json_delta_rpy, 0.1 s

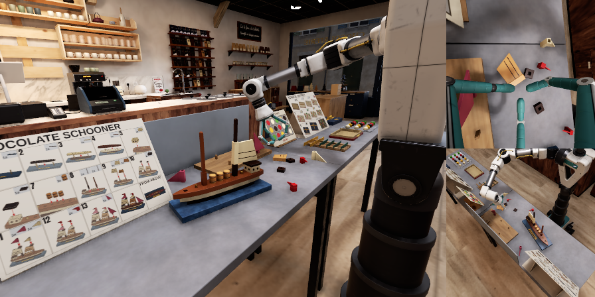R 499 -370 75, -35 -22 -91, -79 59 15, 25, tips 0 -19 166, 16 9 166, -16 9 166. Base. Camera -13 535 386, 66 -69 -30, -73 -68 -3

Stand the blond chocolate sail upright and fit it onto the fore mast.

{"arm": {"position": {"x": -0.2, "y": 0.4, "z": -6.3}, "grip": 0.17}}
